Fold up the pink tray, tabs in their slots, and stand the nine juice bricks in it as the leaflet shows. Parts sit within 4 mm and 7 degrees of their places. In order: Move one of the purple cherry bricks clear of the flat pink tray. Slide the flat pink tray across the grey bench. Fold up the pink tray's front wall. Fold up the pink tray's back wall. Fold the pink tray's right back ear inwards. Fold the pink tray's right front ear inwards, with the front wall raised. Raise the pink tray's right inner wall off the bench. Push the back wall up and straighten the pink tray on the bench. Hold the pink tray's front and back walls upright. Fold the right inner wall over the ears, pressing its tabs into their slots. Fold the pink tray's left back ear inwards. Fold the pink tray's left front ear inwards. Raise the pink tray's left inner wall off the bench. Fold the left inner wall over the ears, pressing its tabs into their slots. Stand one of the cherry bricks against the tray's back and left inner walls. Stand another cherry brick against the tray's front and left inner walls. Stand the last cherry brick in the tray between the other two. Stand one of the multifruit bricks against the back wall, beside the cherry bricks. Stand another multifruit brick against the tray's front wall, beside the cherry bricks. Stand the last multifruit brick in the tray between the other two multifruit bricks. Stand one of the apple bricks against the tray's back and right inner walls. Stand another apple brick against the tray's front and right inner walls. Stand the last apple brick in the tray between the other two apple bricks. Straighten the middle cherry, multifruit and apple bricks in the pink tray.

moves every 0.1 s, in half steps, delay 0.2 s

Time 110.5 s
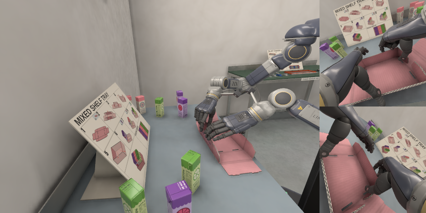C522 R547592406484597484433477429038t515510625i515583625m506544574r491540566l479539559e625568485 L560591386483593532598513516096t516537605i521370607m504370608r488369604l470377586e646585326

R494456500500504500500i500499500 Lt496498502
R492440506498492502500e474466514 L502508494t494497503
R490436516498478502500i500501500 L506510492
R490448530496470502500i500501500 Lt493497502
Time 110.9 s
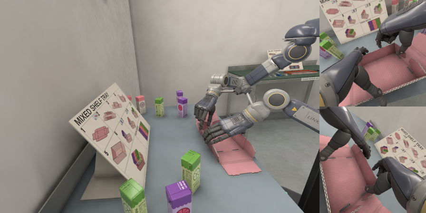C522 R546588406484597484432477430038t515510625i515583626m506544574r491540566l479539559e623566485 L560593386494594534599503510096t519538605i521370607m504370608r488369604l470377585e642583324

R497462542494468504500 L502508496t492497502
R509480560496472504500 Lt491497502r499501501
R521496576498476502500 Lt491497502
R529506586498478500500 Lt490497502
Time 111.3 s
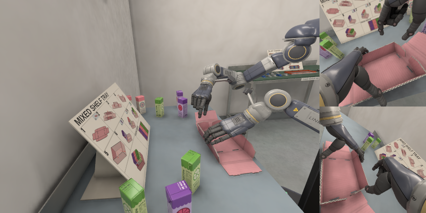C522 R544575412486596478448474419038t515510625i515583626m506544574r491540566l479539559e620560490 L561593386494594534599503510096t519537606i521370607m504370608r488368604l470376585e643583324

R531512590500480500500e538506531 Li500501501
R533516590500482500500e536502531 Lt490497502r499502501
R533516587500484498500 Lt490497501
R527512572502486498500
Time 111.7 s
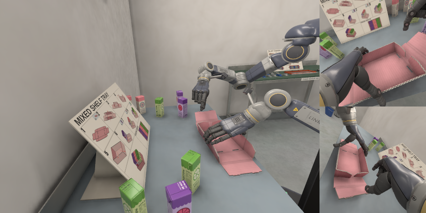C522 R550576431488596474463472411038t515510625i515583626m506544574r491540566l479539559e628562496 L561593386494594534599503510096t517537606i521370607m504370608r488369604l470376585e643583324

R521508556502488498500 Lr500501501
R515506538502492500500
R510504522500496500500
hold
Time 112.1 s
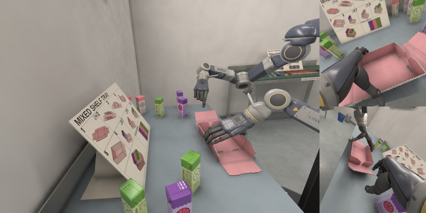C522 R556579448492596473473472408038t515510625i515583626m506544574r491540566l479539559e634562501 L561593386494594534599503510096t515537606i521370607m504370608r487369604l470376585e643583324

R502500500 Lr500501501
hold
Lt493497502
hold
Lt494497502
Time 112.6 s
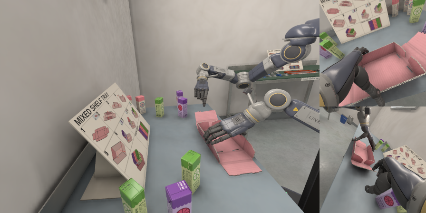C522 R557580451492596473475472408038t515510625i515583626m506544574r491540566l479539559e635563501 L561593386494594534599503510096t514536606i521370607m504370608r488369604l469376585e643583324

R500498496
hold
R500498496
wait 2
R496528498502484500500t500504500i500496500
R492558498502466500500t500511500i500489500 Lt494498501
R488572496500458500500t500511500i500489500
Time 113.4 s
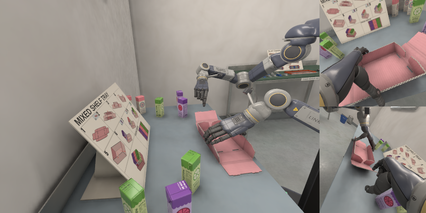C522 R557580451493596473476472407038t515511625i515583626m506544574r491540566l479539559e635562501 L561593386494594534599503510096t514536606i521370607m504370608r488369605l469376584e643583324

R488570496502460500500t500501500i500498500e444474473 Lt495498501
R492550486502470500500t501510498i501489498m500500499r500500499l500500499 Lr499501501
R498526476502484500500t500502500i500497500m500499500r499500500l500500501
R504510468500494500500t500504500
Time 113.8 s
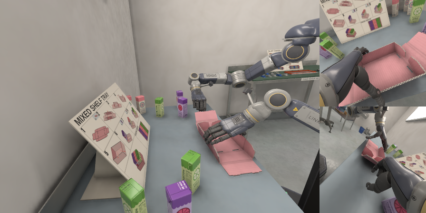C522 R554596450502596473504473404025t515519625i515574626m506544574r491540566l479539559e625559496 L561593386494594534599503510096t515536606i521371607m504370608r488369605l469376584e643583324

R505502464t500508498i500491498m500500499l500500499
R505498462t500501500i500501500m500501500l501500500
R505498460 Li500500499r500501500
R505498460i499506501m500500501l500500501
